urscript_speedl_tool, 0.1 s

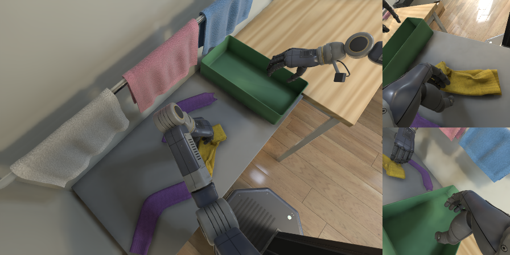R 313 641 480, -25 97 6, -94 -26 24, 64, tips 15 7 124, 21 86 125, 4 86 125, -13 87 122, -27 89 109. L 14 732 254, -11 99 -11, -92 -14 -37, 27, tips 15 -26 124, 21 -68 125, 4 -68 125, -13 -69 122, -28 -70 109. Camera 775, -2 92 40, 100 3 0

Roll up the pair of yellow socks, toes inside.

speedl(in_tool([0.000, 0.000, 0.000, 0.00, 0.00, 0.00]), a=5) # right
rq_move(85) # right
set_thumb([0.000, 0.000, 0.000]) # right
set_index([0.000, 0.000, 0.000]) # right
set_middle([0.000, 0.000, 0.000]) # right
set_ring([0.000, 0.000, 0.000]) # right
set_little([0.000, 0.000, 0.000]) # right
speedl(in_tool([0.005, -0.012, -0.042, 0.50, 0.00, 0.02]), a=5) # left
rq_move(168) # left
set_thumb([0.000, 0.013, 0.000]) # left
set_index([0.000, -0.012, 0.000]) # left
set_middle([0.000, -0.017, 0.000]) # left
set_ring([0.000, -0.012, 0.000]) # left
set_little([0.000, 0.000, 0.000]) # left
